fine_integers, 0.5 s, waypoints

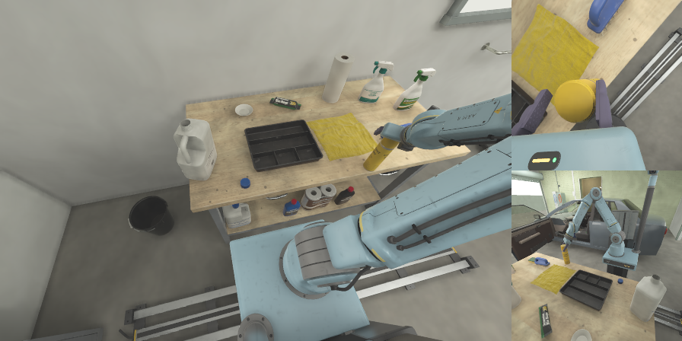R 349 -426 170, 47 -40 -79, -65 -76 0, 72. Base. Camera 9 168 679, 54 -13 -83, -23 -97 0
34864,-42632,17016,25987,-9639,9022,7169,0,0,0

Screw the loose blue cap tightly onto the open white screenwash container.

34458,-43156,17328,25997,-9584,8947,7169,0,-50,0
